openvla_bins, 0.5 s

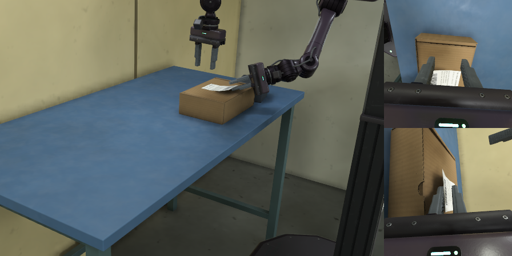R 149 -154 1656, -96 26 -6, -25 -95 -19, 13. L 45 -216 1541, -7 92 38, -86 -25 44, 47. Base. Camera 560, 5 -93 -37

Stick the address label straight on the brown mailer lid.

190 97 145 129 128 129 93 128 128 128 128 128 128 109 128 128 128
